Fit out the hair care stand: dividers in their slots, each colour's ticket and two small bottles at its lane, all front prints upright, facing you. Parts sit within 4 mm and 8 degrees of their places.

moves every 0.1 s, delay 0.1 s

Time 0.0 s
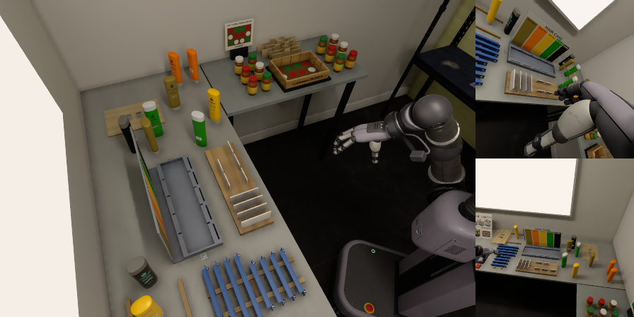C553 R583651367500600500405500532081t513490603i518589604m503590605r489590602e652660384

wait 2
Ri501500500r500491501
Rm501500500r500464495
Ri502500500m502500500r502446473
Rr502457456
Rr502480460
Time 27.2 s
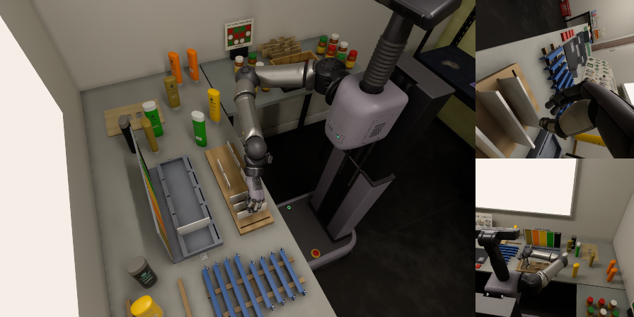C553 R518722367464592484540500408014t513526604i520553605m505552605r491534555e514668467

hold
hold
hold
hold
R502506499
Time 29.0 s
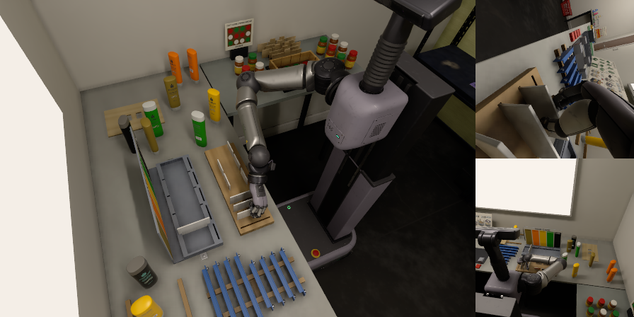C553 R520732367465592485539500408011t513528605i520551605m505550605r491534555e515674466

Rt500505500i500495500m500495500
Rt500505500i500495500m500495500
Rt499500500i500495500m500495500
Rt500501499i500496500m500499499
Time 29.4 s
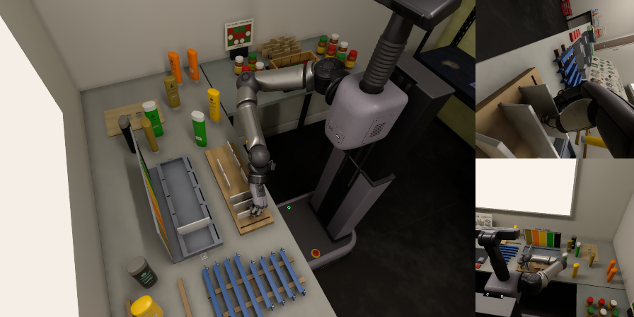C553 R520732367465592485539499408002t513532605i520546605m505546606r491534555e515674466

Rt501516494i498495498m500493496r500500499
Rt504530485i497490494m499488492r500500497
Rt506537478i496485491m498484489
R501498500m498483489
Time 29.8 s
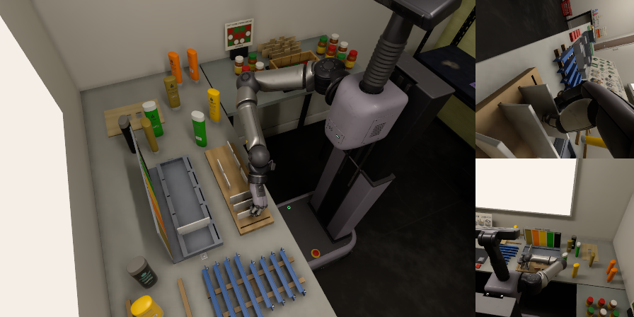C553 R520732367465592485539500408000t513534604i520544605m505545605r491534553e515674466

R501489499t506534479i496484492r500500498
R501477499t506533480r500500498e498490502
R500461499r500500498e497483503
R497449500e496476505
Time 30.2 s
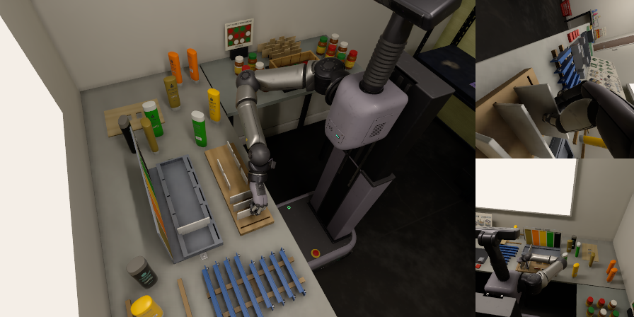C553 R520727367465592485539499408000t513534604i521544605m505545605r491534551e515672466

R482447501499500501500r500501498e497474508
R465453503
R447468504498500501500
R435482505497499501500r500501498e500489507
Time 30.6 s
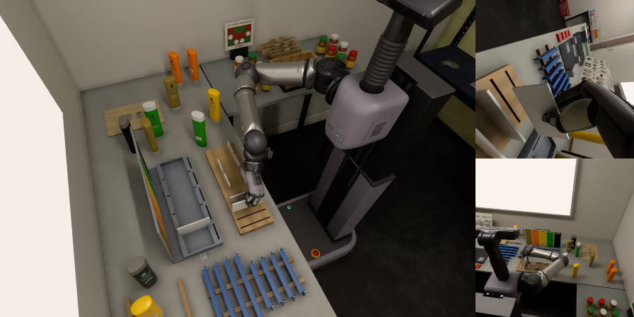C553 R514714368464592484539499408000t513534604i521544605m505545605r491535549e514666468

R429492506496499501500e501500505
R426497506496499501500e500506498
R425499506496500502500e499508492
R425500506496499502500e499511487
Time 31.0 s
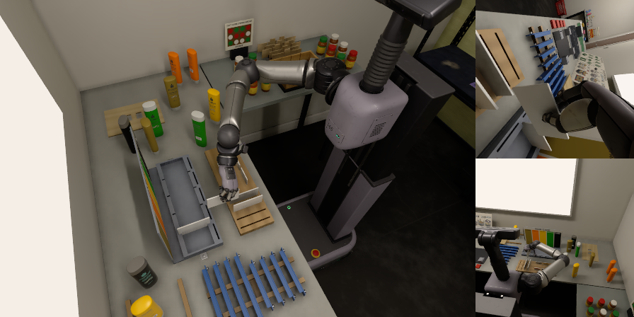C553 R492711369464591480540496408000t513534604i521544605m505545605r491536547e514664470

R428503506496499502500e499513482
R433508506496499502500e499515477
R448518505e500516477
R464527503e501519478
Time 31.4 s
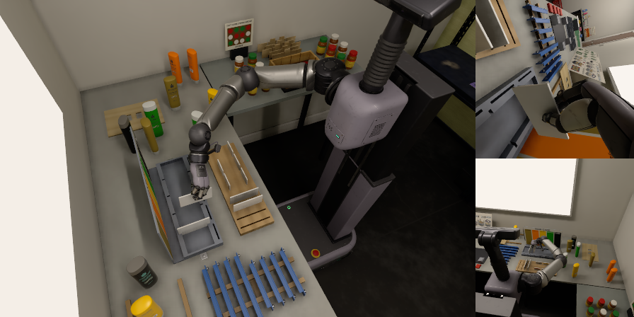C553 R468713371463590476541493409000t513534604i521544605m505545605r491536547e513668463

R481533502
R491531500
R497523500
hold
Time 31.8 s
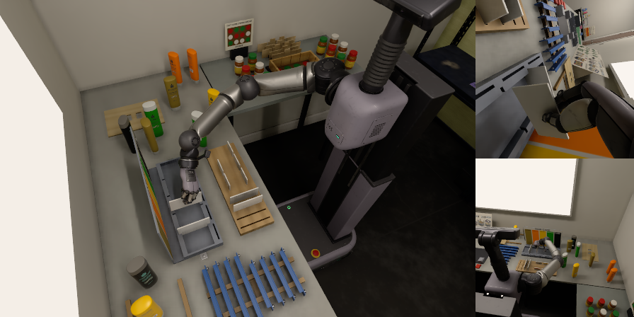C553 R463722371463589475541492409000t513534604i521544605m505545605r491536547e514673459

hold
hold
hold
hold
R503501499499500501500
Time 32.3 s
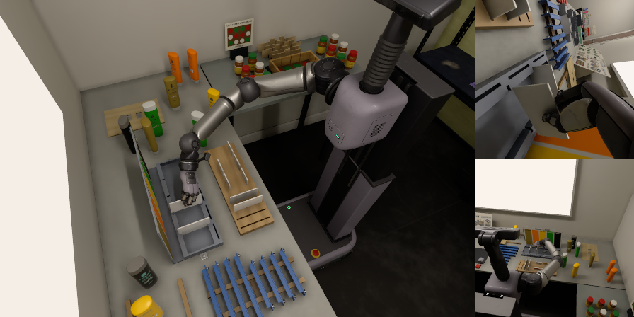C553 R463724371462589476541492409000t513534604i521544605m505545605r491536547e514674458

R503503498499500502500
R503505498
R502505499
R503506499500499501500
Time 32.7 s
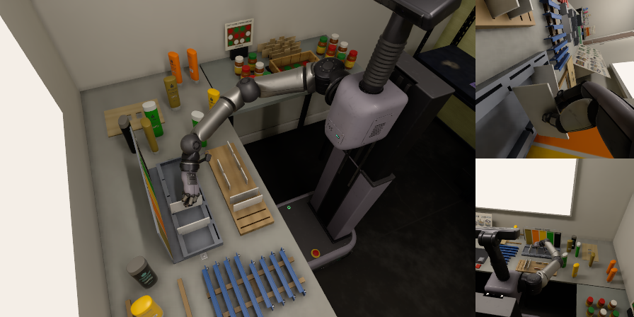C553 R463725371461589475541492409000t513534604i521544605m505545605r491536547e515675458

R503506500
hold
hold
hold
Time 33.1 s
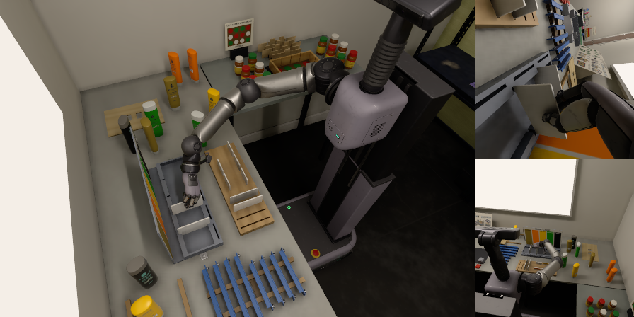C553 R463727371461588474542492409000t513534604i521544605m505545605r491536547e515676458

R501500500499501504500
R501499500498501506500
R501501500498501506500
R502503500
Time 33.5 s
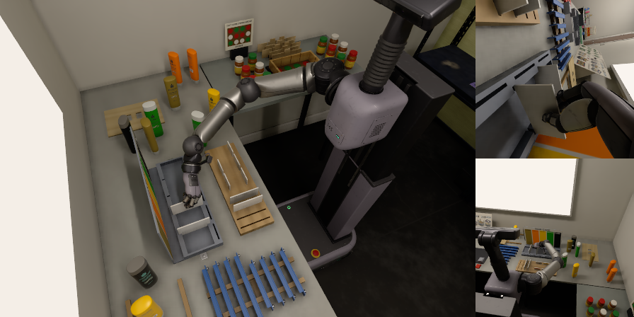C553 R463727371457586474541493409000t513534604i521544605m505545605r491536547e515676460

hold
hold
hold
hold
R501500500
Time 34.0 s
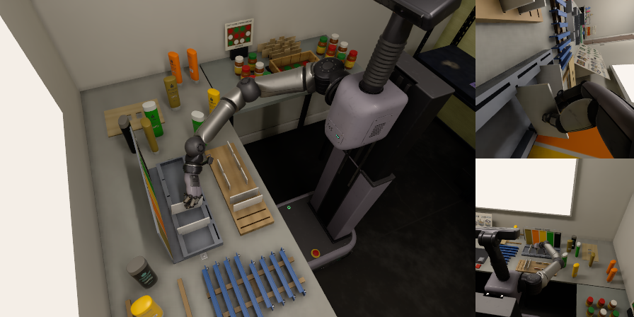C553 R463728371456585473541493409000t513534604i521544605m505545605r491536547e515676461

R501501500
R502501500499500500500
hold
R503500500500500499500
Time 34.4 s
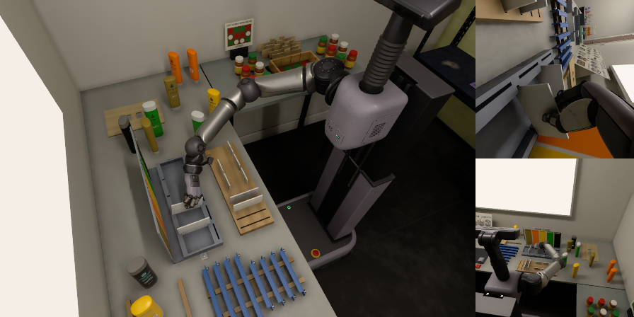C553 R463728371456585473541493409000t513534604i521544605m505545605r491536547e515677461

R502500500
R501501499501500497500
R499502499502500495500
R499504498502500495500
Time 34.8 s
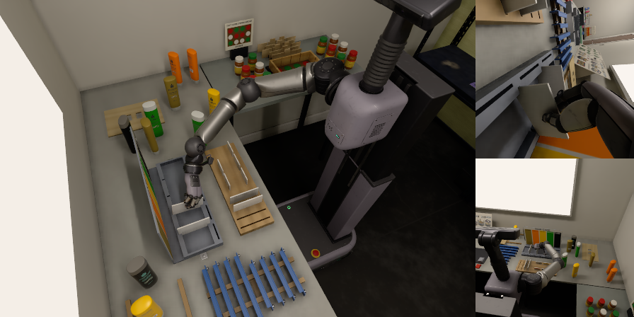C553 R464729371457586473541492409000t513534604i521544605m505545605r491536547e515677461

R498505498
R499506498
R499507498
R499506499
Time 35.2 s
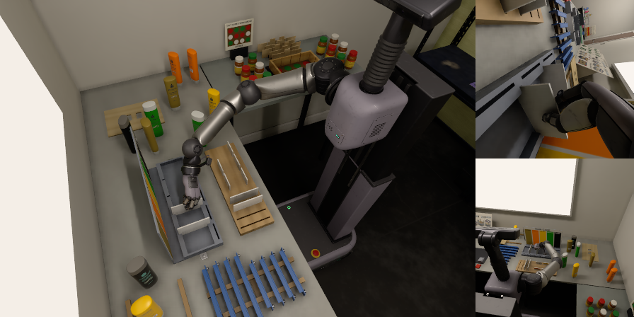C553 R463731371460588474541492409000t513534604i521544605m505545605r491536547e515677458

R500504499
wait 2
Rt503520491i497491496m499490495
Rt500502500i500499500m500499500
Rt500499500i500501500m500501500
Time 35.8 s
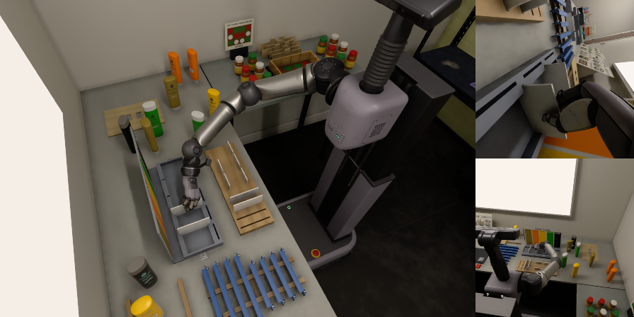C553 R463731371460588474541492409000t513534604i521544605m506545605r491536547e515678457

Rt500498500i500503500m500503500
Rt500497499i500504499m500504499
Rt500495500i500506500m500506500r500499502
Rt500495500r500499504
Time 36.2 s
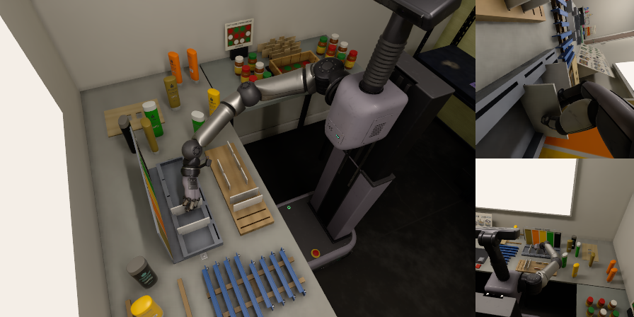C553 R463732371460588474541492409005t512530604i521548604m506548605r491536547e515678457

Rr500499504
Ri499502500r500499505
Rr500499504
R501493499r500500504
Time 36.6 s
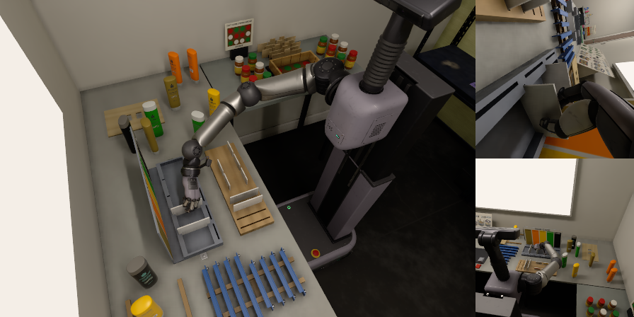C553 R463732371460588474541492409014t512526604i520552605m506552606r491534552e515678457

R501479499r500500502
R508465500501500500500e496484513
R525457501502500499500
R547461503503500499500
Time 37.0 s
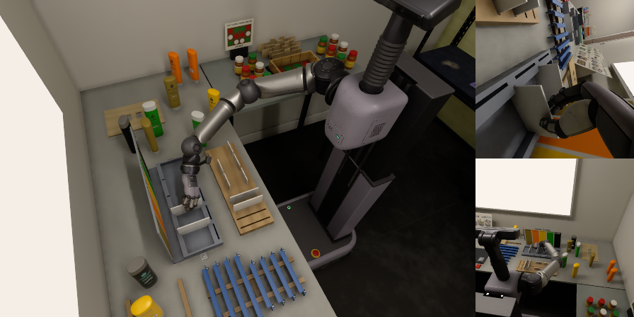C553 R463726371461588475541492409014t512526604i520553605m506552606r491534555e515676458

R567474504504501498500e501476539
R581488506504501498500e503480537
R589498506504501497500e505486532
R591502505504501497500e504489523
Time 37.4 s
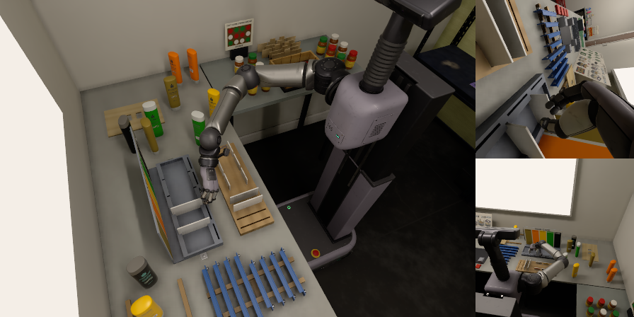C553 R482718372461590479540496408014t512526604i520553605m506552606r491534555e514668469

R591504505505500497500e504496517
R581506504504500498500
R563510503503500498500
R542512502
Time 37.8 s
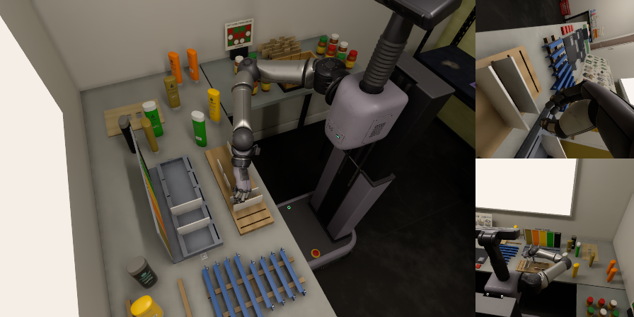C553 R509720375463591483540499408014t512526604i520553605m506552606r491534555e516666475

hold
hold
hold
hold
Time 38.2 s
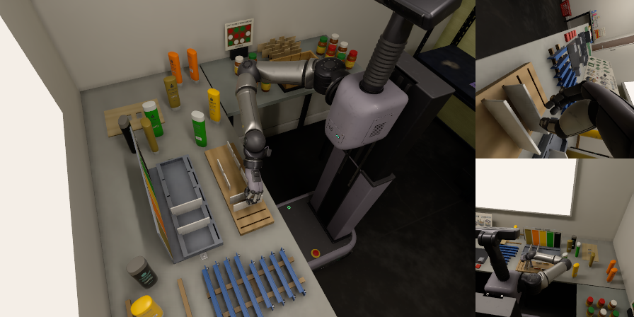C553 R516723375464592484539500408014t512526604i520553605m506552606r491534555e516668475

hold
hold
R502506499501501500500
R502513498
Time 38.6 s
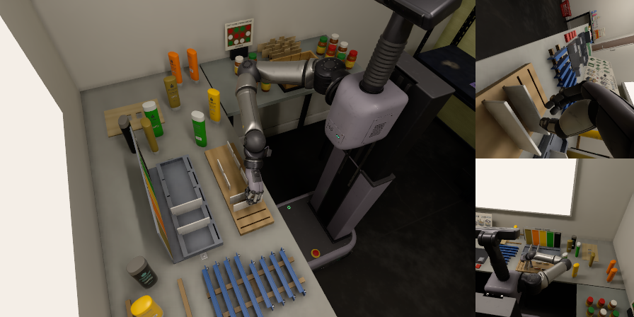C553 R516723375464592484539500408014t512526604i520553605m506552606r491534555e516668475

R503519498
R502520498
R502520499
R501518499
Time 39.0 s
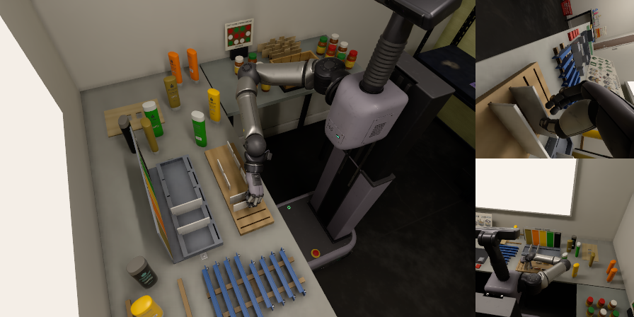C553 R517728375464592485539500408014t512526604i520553605m506552606r491534555e516670474

R501512499
hold
hold
hold
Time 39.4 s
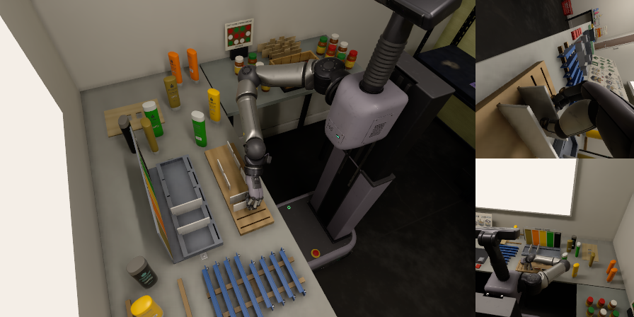C553 R517732375464592485539500408014t512526604i520553605m506552606r491534555e516672473

R501500500
hold
Rt500503500i500497500m500495499
Rt500504500m500494499
Rt500504500i500496500
Rt500504500i500496500m500495500
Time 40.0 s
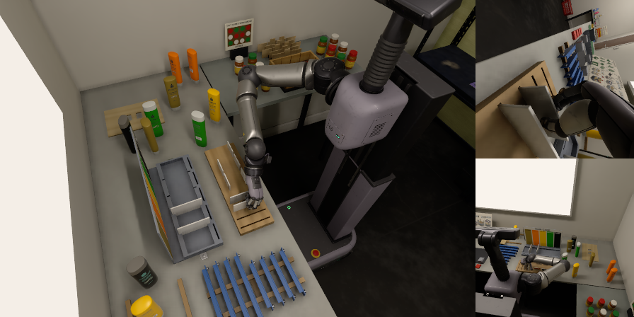C553 R517732375464592485539500408009t512528604i520551605m506549605r491534555e516672473

Rt500504500i500496500m500496500
Rt500504500i500496500m500496500
Rt500499500i500496500m499501500
Ri500496501
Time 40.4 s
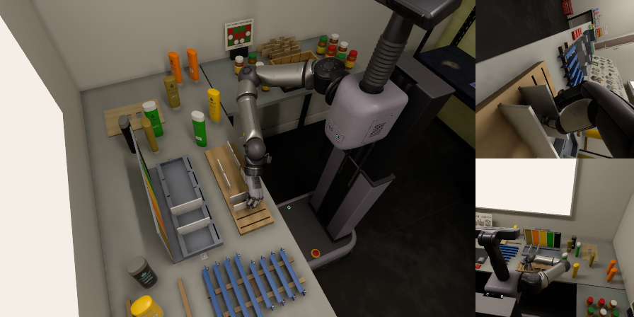C553 R517732375464592485539500408002t512531605i520546605m506545606r491534555e516672473

Rt501508497i499498499m499496498
Rt503523491i498492496m499489495r500500498
Rt505534482i496486492m499483491
Rt505535479i496484491m499482489r500500497
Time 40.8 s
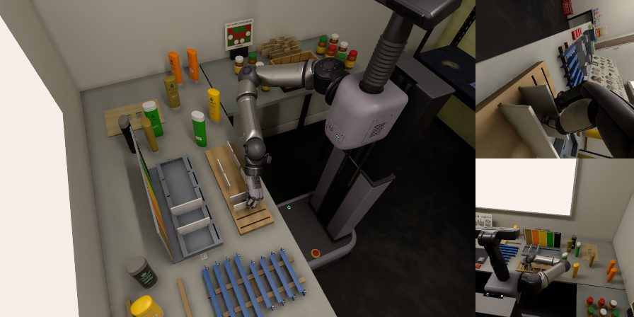C553 R517732375464592485539500408000t513532604i520544605m505544605r491534555e516672473

R501498499t505534480
R501490499i494486492r500500498
R501479499r500500498e499493502
R500463499i496485492r500500498e498485504
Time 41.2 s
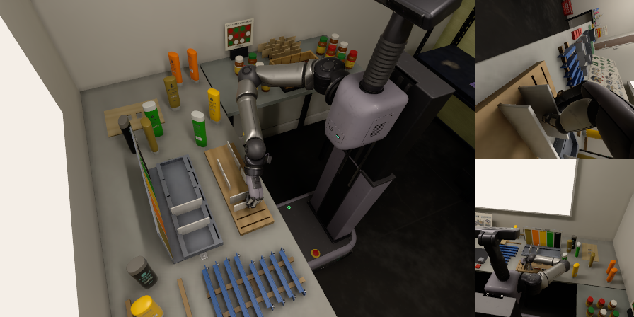C553 R517732375464592485539500408000t513533604i520544605m505544605r491534552e516672473

R498451500e498480506
R486447503r500501498
R472451507499500500500
R455466511498499501500i498482491r500501498
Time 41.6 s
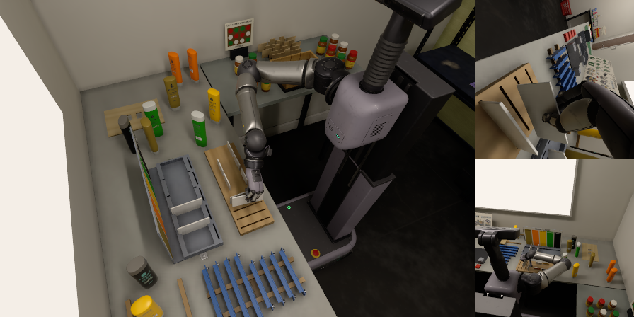C553 R516719375464592485539500408000t513534604i518545605m505543605r491534550e516667475

R443480514497499501500
R435491516497499501500e503498509
R432496516497500501500t503532480r500501499e502503505
R431498517497500501500e501507501
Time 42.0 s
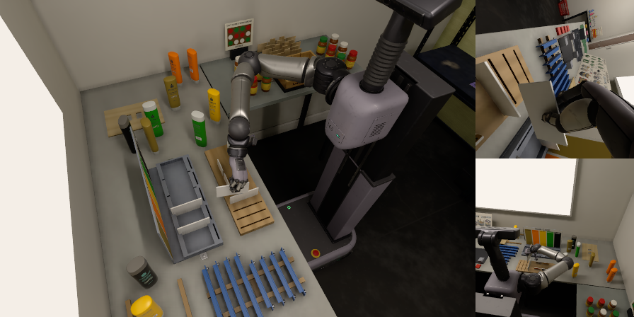C553 R498711379464591482539498408000t514534604i519546605m505543605r491535548e517662479

R431499517497500502500e499509495
R431499517496499502500
R432500517
R435504516497499502500
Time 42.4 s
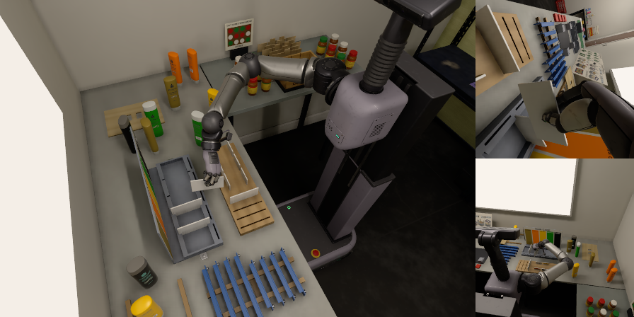C553 R479711384463591480539496408000t514534604i519546605m505543605r491536547e516664478

R440510515497499502500
R454519511
R470528508
R484532504t502531481
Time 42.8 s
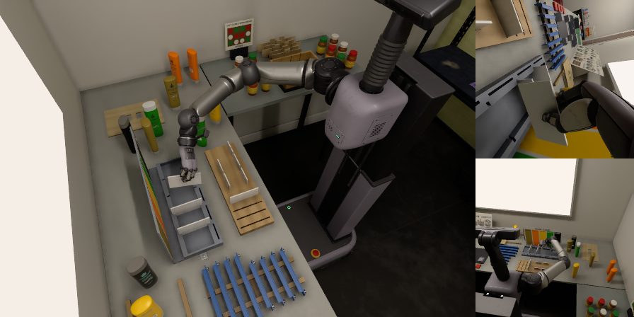C553 R459713388462590477541493409000t514534604i519546605m505543605r491536547e515667472

R493530502
R498521501
hold
hold
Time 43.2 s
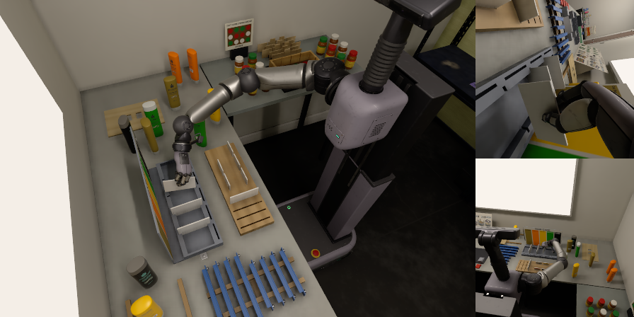C553 R455723389462589476541493409000t513534604i519546605m505543605r491536547e515672468

hold
hold
hold
R502500499501497501500
R502500498502494501500
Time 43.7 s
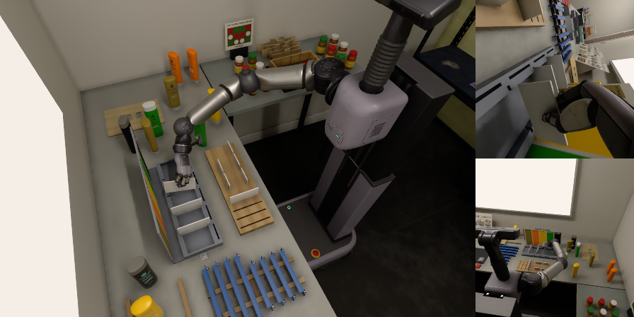C553 R455724389462589476541493409000t513534604i519546605m505543605r491536547e515672467

R502501498503491502500t501531482
R501501498503490502500
R502501498504489503500e499503488
R501501499504490503500
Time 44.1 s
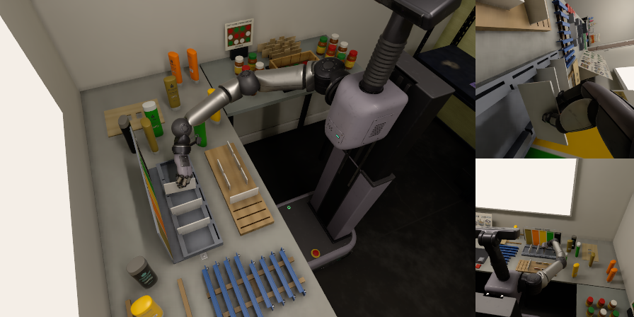C553 R455725389462589475549496413000t513534604i519545605m505543605r491536547e515672465

R502503499
R502504500502496501500
R502506500
R502506500
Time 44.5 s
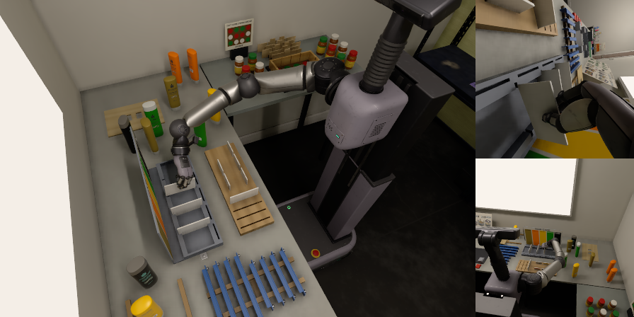C553 R455726389462589475555500417000t513534604i519545605m505543605r491536547e514673462

hold
R502502500
hold
hold
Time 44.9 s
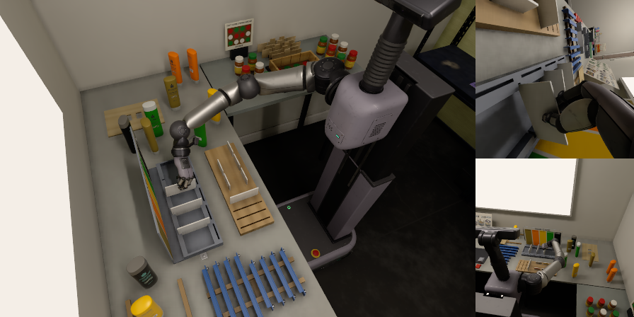C553 R456727389462589475555500417000t513534604i519545605m505543605r491536547e515674462

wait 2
R501501499500501498500
R501503500500502496500
R500505499501502496500t500531482
R500506499501501496500
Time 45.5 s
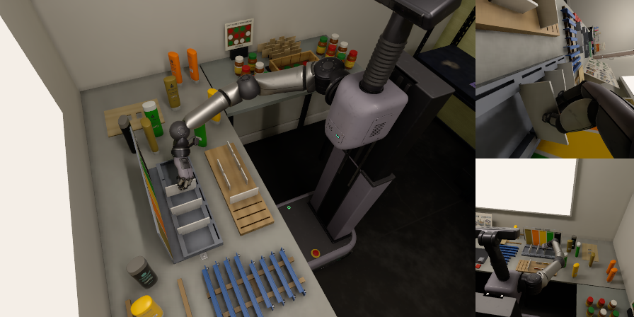C553 R456728389465590476554499416000t513534604i519545605m505543605r491536547e515674461

R499507499
R500507499501500497500
R500508499
R500509499
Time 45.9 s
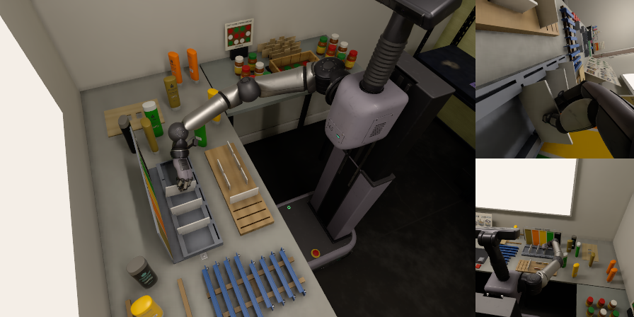C553 R456729389467591476554498416000t512534604i519545605m505543605r491536547e515675458

R500500499500500500500
hold
hold
hold
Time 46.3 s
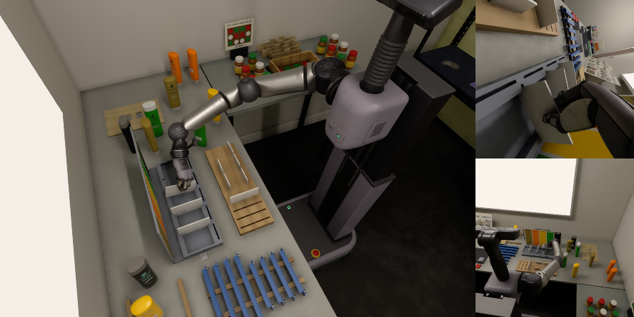C553 R455729389467591476554498416000t512534604i519545605m505543604r491536547e515674458

R501500499501500500500
hold
hold
R501497500
R501492500
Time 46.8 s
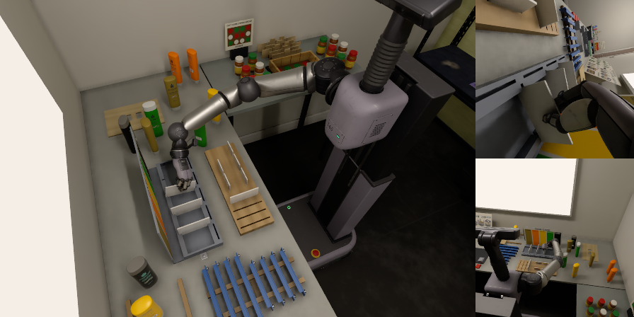C553 R455729389467591477554498416000t512534604i519545605m505543604r491536547e514674458

R501488500501500499500
R502486499501501498500
R502488499500502496500
R502492498500503493500
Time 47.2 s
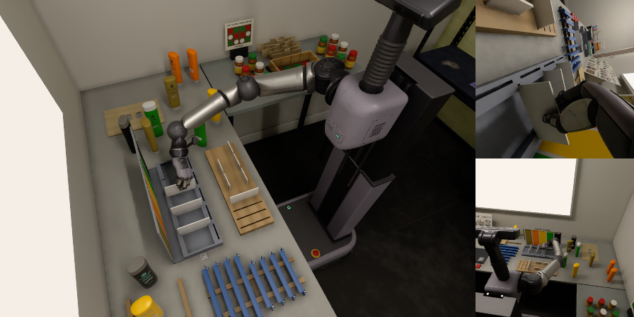C553 R455727389467592477554498416000t512534604i519545605m505543605r491536547e514673459

R502496498500503493500
hold
hold
hold
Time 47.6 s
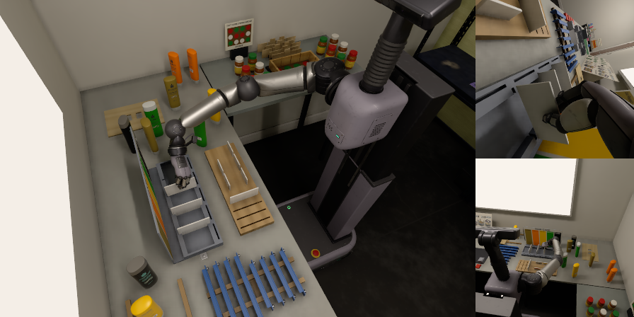C553 R456726389473594478551495414000t512534604i519545605m505543605r491536547e514672457

hold
R501500500499500503500
R501501500498499507500
R501502501497499509500
R502502501497499510500
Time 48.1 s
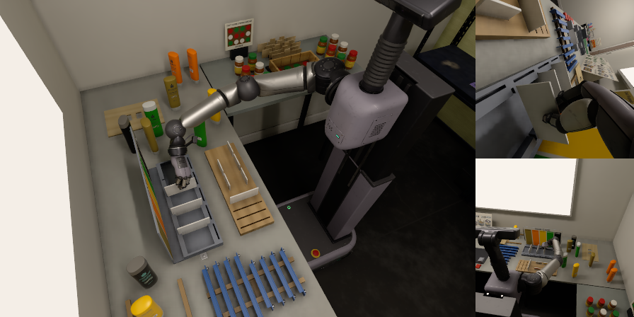C553 R456726389471593478551495414000t512534604i519545605m505543605r491536547e514672458

R502502501
R503503500
R503503500499500502500
Rt501530483m499482488
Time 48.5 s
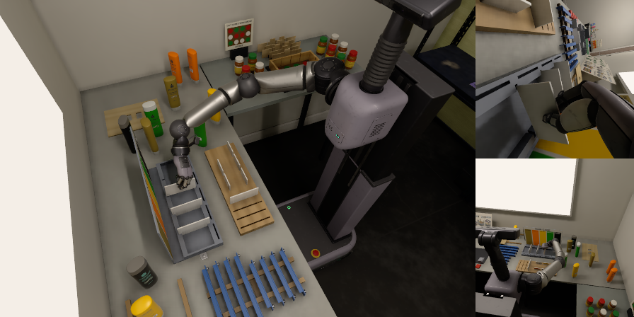C553 R456727389464590475552497415000t512534604i519545605m505543605r491536547e515673462

hold
hold
hold
R501500499500501500500
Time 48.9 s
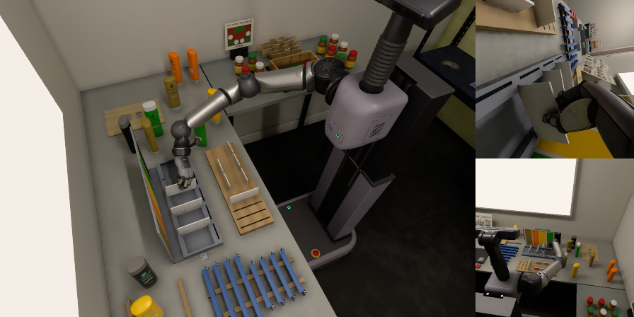C553 R456727389463589474552497415000t512534604i519545605m505543605r491536547e515674463

R501503499500502498500
R501505499500503497500
R500506499501502496500
R500506499
R500507499501501497500
